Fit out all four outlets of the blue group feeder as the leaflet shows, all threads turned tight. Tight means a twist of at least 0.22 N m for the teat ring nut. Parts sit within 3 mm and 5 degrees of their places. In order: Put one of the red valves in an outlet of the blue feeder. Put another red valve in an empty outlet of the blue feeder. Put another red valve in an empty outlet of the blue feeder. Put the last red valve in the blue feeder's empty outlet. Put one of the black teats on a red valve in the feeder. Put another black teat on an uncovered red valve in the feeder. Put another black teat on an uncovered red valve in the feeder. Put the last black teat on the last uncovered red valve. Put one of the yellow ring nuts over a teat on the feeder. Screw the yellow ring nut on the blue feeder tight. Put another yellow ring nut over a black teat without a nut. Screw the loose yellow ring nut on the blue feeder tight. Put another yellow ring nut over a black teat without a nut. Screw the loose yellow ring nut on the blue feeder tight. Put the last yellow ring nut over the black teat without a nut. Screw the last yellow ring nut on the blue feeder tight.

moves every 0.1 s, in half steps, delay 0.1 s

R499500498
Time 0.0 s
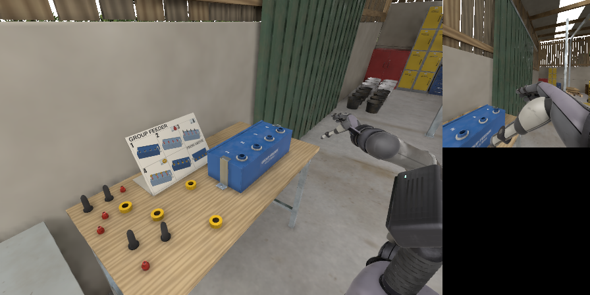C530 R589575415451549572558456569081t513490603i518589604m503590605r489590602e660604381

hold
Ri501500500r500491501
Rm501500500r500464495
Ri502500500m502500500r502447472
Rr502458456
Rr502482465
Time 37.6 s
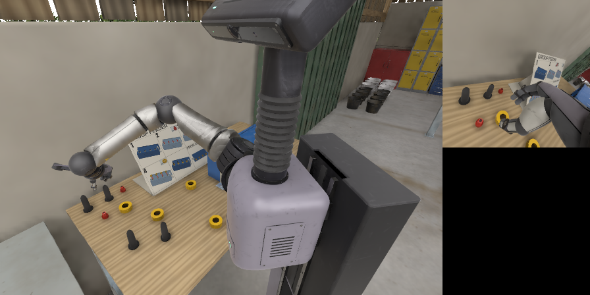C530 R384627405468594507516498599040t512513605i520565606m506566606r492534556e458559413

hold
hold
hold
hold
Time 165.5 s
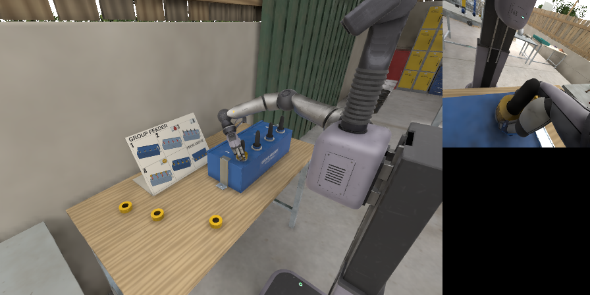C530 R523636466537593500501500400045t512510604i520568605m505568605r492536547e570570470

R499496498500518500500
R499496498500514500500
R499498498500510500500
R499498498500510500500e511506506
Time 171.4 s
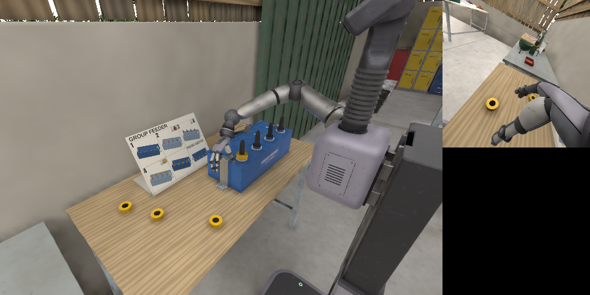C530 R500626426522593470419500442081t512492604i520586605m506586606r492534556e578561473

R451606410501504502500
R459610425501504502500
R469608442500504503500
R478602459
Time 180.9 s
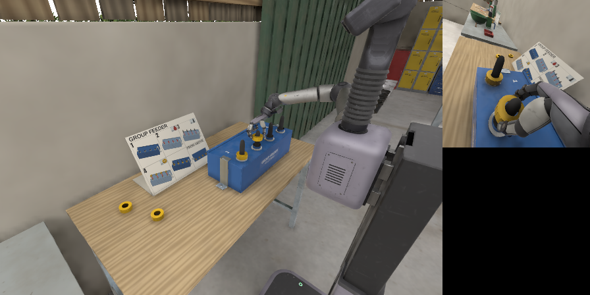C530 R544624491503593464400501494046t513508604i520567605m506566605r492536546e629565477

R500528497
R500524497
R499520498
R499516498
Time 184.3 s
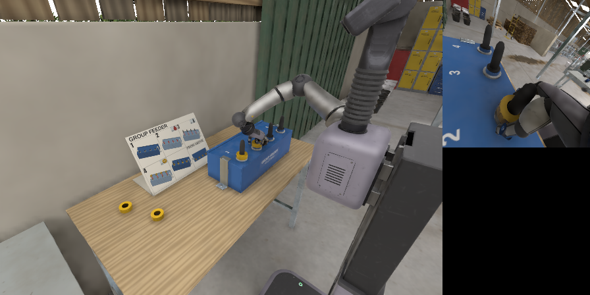C530 R545633491499593537600500504058t513504604i520574605m505574605r492534555e584555473

R506498500500370500500
R505498503500370500500
R503498503500370500500
R501498502500370500500
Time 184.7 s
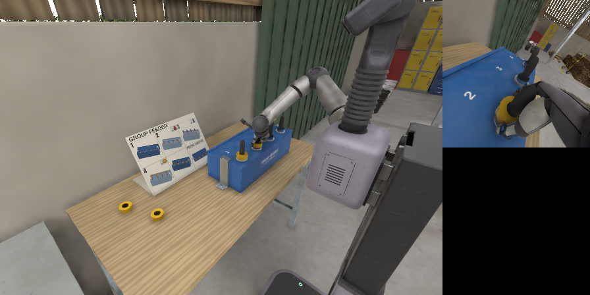C530 R545633491472593524566500575058t513504604i520574605m505574605r492534555e600549475

R498498501501372502500e656530495
R498498501501376502500
R497498503501382502500
R494500502501388502500
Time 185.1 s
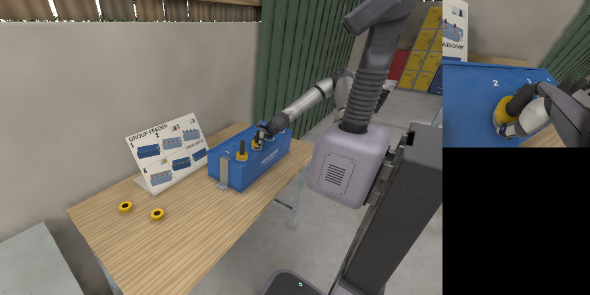C530 R545633491463593497494501600058t513504604i520574605m505574605r492534555e626552474

R493498501501400502500
R493496504501410502500
R493494504501412502500
R493496501500408503500
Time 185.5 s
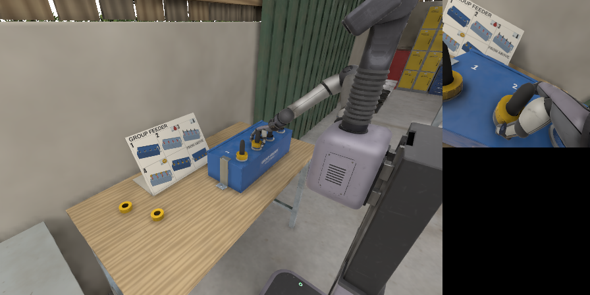C530 R545633491472593476435500576058t513504604i520574605m505574605r492534555e628545470

R492496499498394501500
R492498497499382498500
R492498494499374498500t499501500
R493500492499370498500e402556524
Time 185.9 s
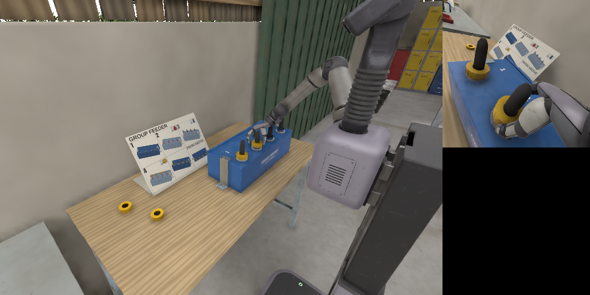C530 R544633492491593464403499524059t513503604i520574605m505574605r492534555e608539470

R493498492497370500500e401566519
R495498491497370500500e398570511
R494498490500370500500e402568500
R497498490500370500500e405562487
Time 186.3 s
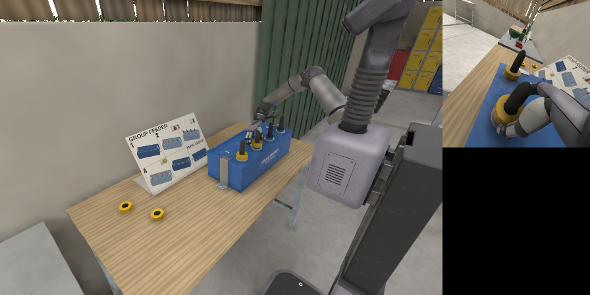C530 R544633491520593468416500446058t512504604i520574605m505574605r492534555e590550474

R497496490500372500500e408550476
R498496489499372498500
R500496487500372500500
R502498487500374500500
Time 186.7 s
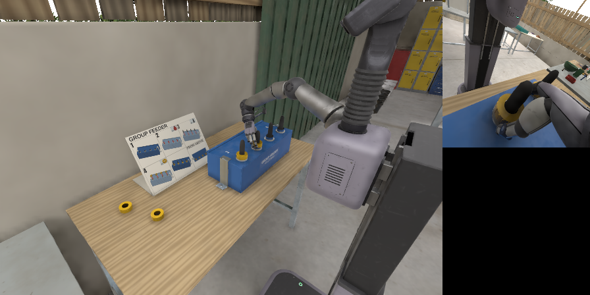C530 R544633491536593493481500402058t512504604i520574605m505574605r492534555e574559470

R503496492500386500500
R505496493500398500500
R503498495500416500500
R503498495500434500500
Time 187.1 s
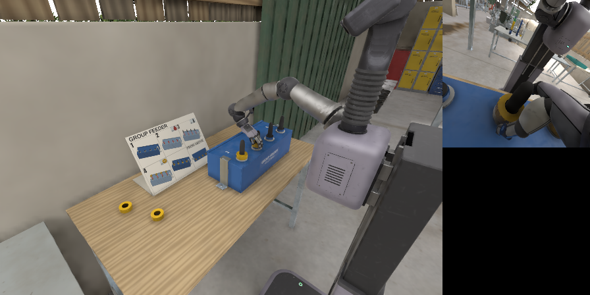C530 R544633490532593519550500414058t512504604i520574605m505574605r492534555e566556463

R502498496500460500500
R502498496500480500500
R500498497
hold
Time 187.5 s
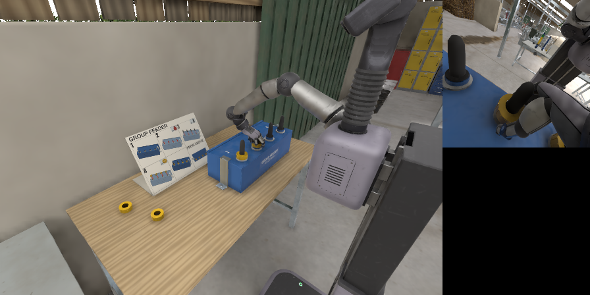C530 R544633490525593527574500433058t512504604i520574605m505574605r492534555e564551460

hold
R500498497500504500500t500505500i500494500m500495500
R500498497500508500500
R500498497500510500500t500505500i500494500m500495500
R499498498500512500500t500505500i500500501m500495500
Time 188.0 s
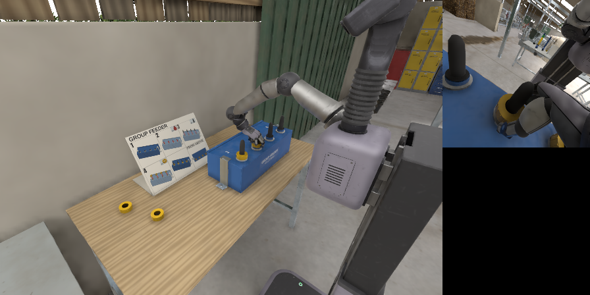C530 R544633490525593527574500432051t512507604i520571605m505571605r492534555e564551460

R497498500500528500500t500505500i500501500m501500500
R497498500502548499500t501506500i500496500m500497500
R498500501502572499500t502513499i499490499m500493499r500500498
R498500504500592500500t502519497i499487499m499489498
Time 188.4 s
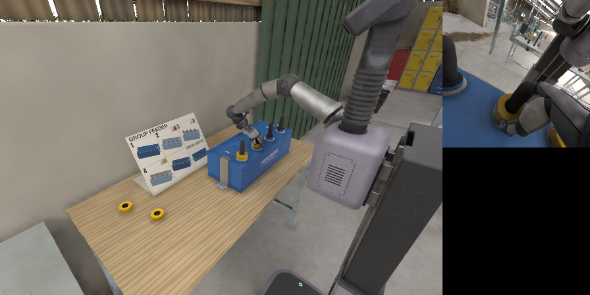C530 R544633490528593524565500424048t512510604i520571605m506570606r492534555e565554462

R498500504500610500500t502520497i499489499r500500497
R500500506500622500500t502521496i499488498m500490497
R500498506500628500500m500490498r500500498
R502498506500630500500m500491498r500500498
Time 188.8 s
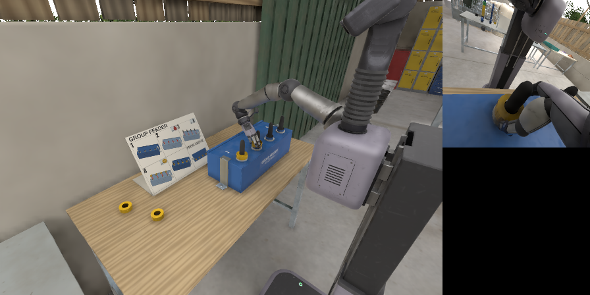C530 R544633490537593501503500400045t512510604i520568605m505568605r492534552e571559468

R502498506500630500500e586458526
R503498503500630500500t503522496i499489499r500500498
R504498502500632500500
R504498502498632501500r500500498e601434495
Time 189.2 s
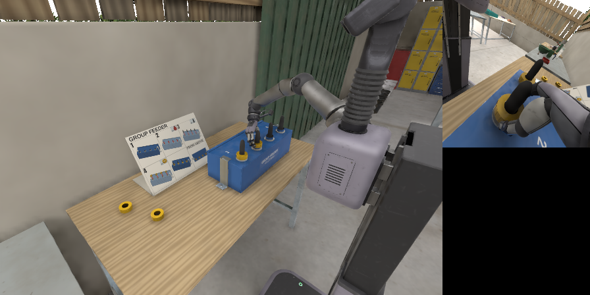C530 R544633491527593474430500428045t512510604i520568605m505567605r492534550e586553473

R504498499498632501500
R503498497500630500500
R505498496500628500500m500493499r500501499
R503498495500624500500
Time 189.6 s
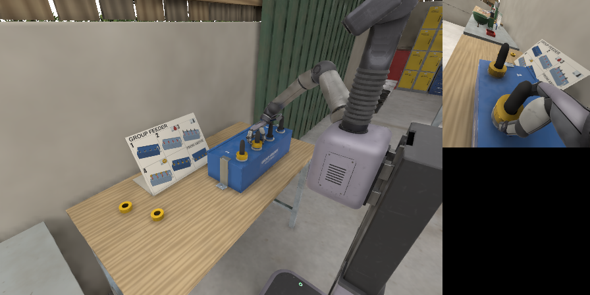C530 R544633491499593462400500502045t512509604i520567605m505566605r492534548e604542471

R503498495499614498500
R502500493499604498500
R499502493500598497500i499492499r499501499
R498500491500598497500
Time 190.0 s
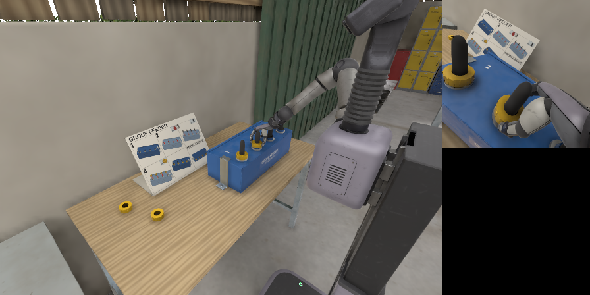C530 R545633491476592470422500563045t511508604i520566605m505566605r492535548e623542469

R498500491502606499500t506523497m500493498
R498500494503616500500
R495498494503624500500
R492498494503626500500t506522496i499489498
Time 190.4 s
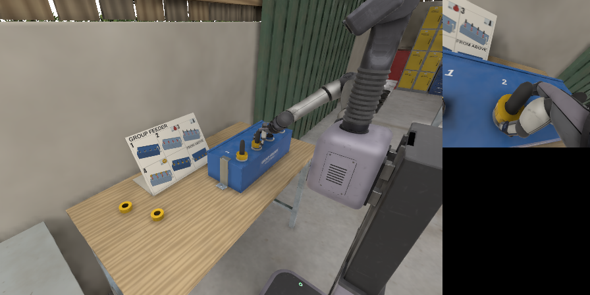C530 R546633491463593492484502599045t511510604i520568605m505567605r491536547e630554474

R489500494503628500500
R489500494503630497500
R488498495502632499500i499491499
R486498496502632499500
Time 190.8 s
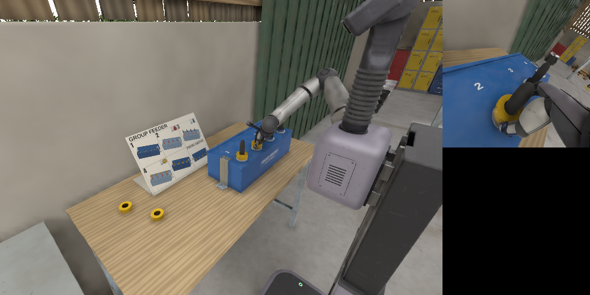C530 R546634490470593521559501581045t512508604i520567605m505566605r491536547e605551476

R486500496502630499500
R486500499502630499500
R487500500502630499500
R487500503500632500500e443538489
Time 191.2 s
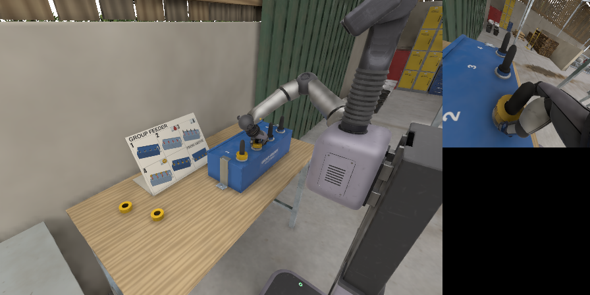C530 R545634490496593536599500513045t512509604i520567605m505566605r491536547e586555474

R488500505501632502500
R490500506503632500500
R492500507503630500500
R494500508500630500500
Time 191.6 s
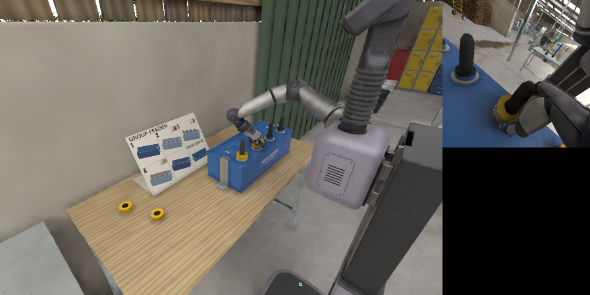C530 R544634490524593528577499437045t512510604i520568605m505567605r491536547e578563473

R495500507500632500500
R497500508500632500500
R499500508502632499500e576520530
R501500507502632499500e604514532
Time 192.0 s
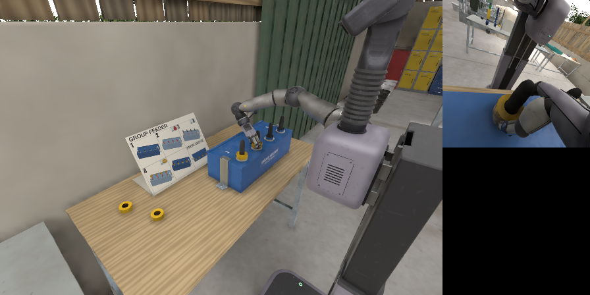C530 R544634490537593502508499400045t513509604i520568605m505567605r491536547e582569476

R502500506502632499500e635518529
R504500505501632502500
R505498503501632502500e656506506
R504498502501630502500
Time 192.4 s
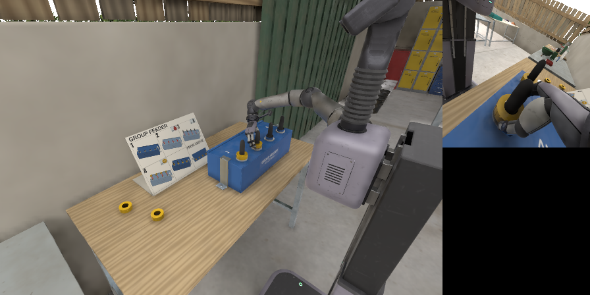C530 R544634491531592478442500419045t513509604i520568605m505567605r491536547e603571481

R504500502500618500500
R504498499501604502500
R502498499501586502500
R500498497501570502500
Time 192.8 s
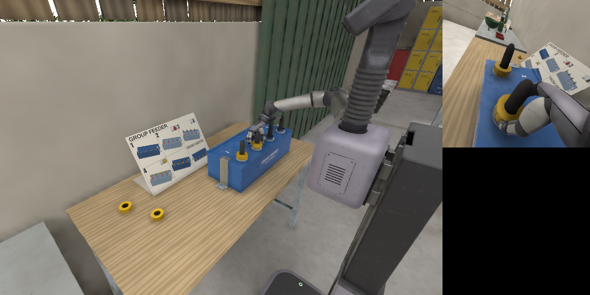C530 R545634491505592462401501489045t513510604i520568605m505567605r491536547e627571479

R497498497501544502500
hold
hold
R495498497
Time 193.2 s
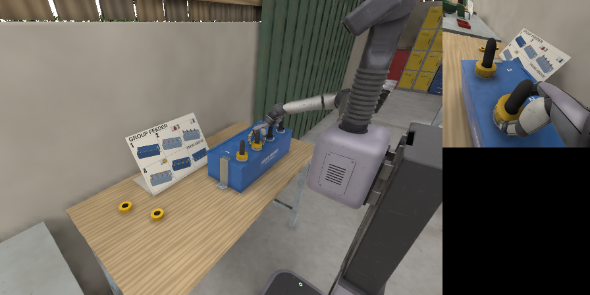C530 R545634491492592462402500520045t512510604i520568605m505567605r491536547e635572476

hold
R499498496500500500500
hold
hold
hold
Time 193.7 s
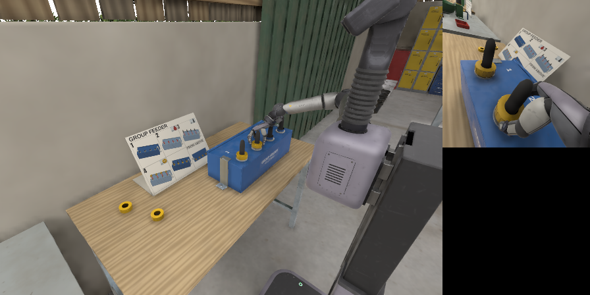C530 R545634491492592461402501521045t512510604i520568605m505567605r491536547e636572476

R495498497503502500500t505519497i499491499m500493499
R493498495506504500500t502508500i500496500m500497500
R493498495506506500500t500499500i500501500m500501500
Rt501499500i500502500m500502500
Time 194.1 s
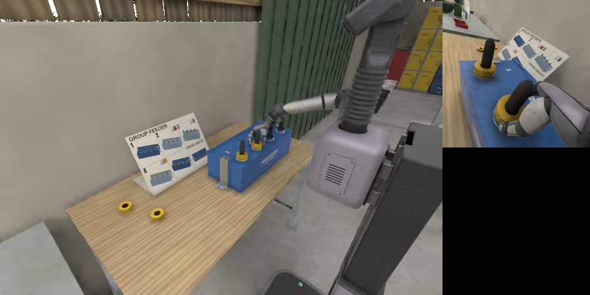C530 R545634491492592462403501523047t511508604i520568605m505567605r491536547e636572476

R494500500503484500500t502498500i500504500m500503500
R495500504503458500500t502498500i500505500m500504500
R493502504503426500500t502496500i500505500m500505500r500499503
R490500501501404502500t501497500i500503500m501504500r501498505
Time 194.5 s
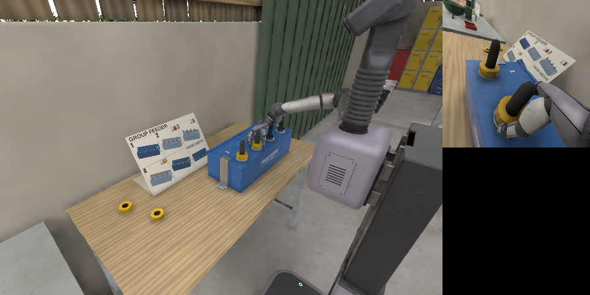C530 R544634491497592462400501509054t512505604i520573605m505572605r491536547e634572477

R489498496501386502500t501499500r501499506
R491496492500376503500r500499505
R492498491498368501500r500500504
R494498490498366501500
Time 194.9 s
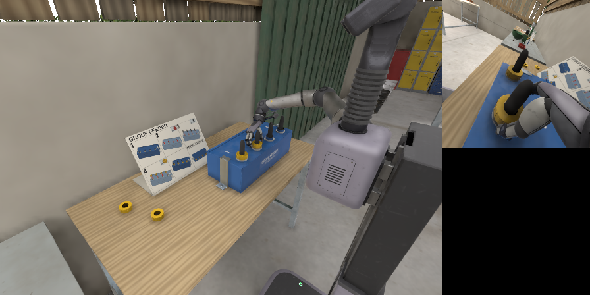C530 R544634491519593467413500451059t513503604i520574605m505574605r492534553e614571481

R497498490500366500500
R499498490500366500500
R501496489502366499500
R504496489502366499500
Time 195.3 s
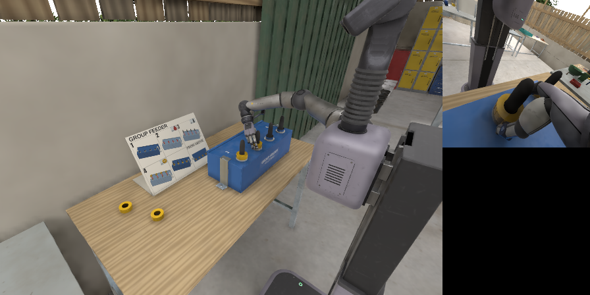C530 R544634490537593494487499401059t513503604i520575605m505574605r492534555e589573479

R505496490501366502500
R506498492500366500500e469444476
R505496493500366500500e482432479
R508496493502368499500
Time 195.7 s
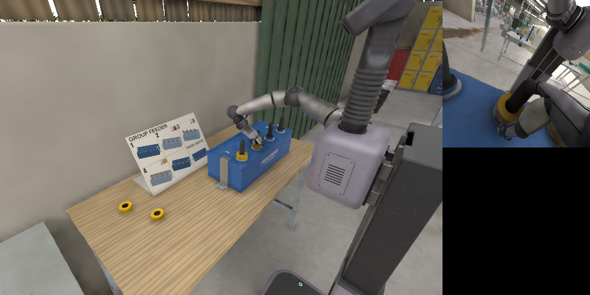C530 R544634490528593524565500424059t513503604i520575605m506574605r492534555e579569475

R509498495500368500500
R510498497500368500500
R510498499500368500500
R507498499500368500500
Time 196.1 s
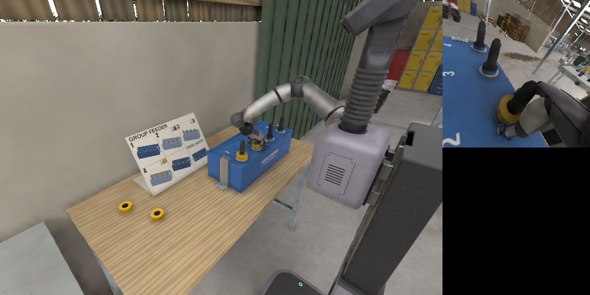C530 R545634490501593537600500496059t513503604i520575605m506574605r492534555e581558473

R506498500500366500500
R506498500500366500500
R505498503500366500500
R503498503500368500500
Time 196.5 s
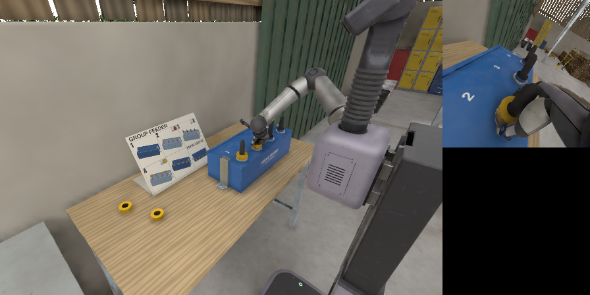C530 R545634491473593526571500571059t513503604i520575605m506574605r492534555e595550475

R501498502500370500500e652516501
R498498501500374500500
R497498500501382502500
R496498501501392502500
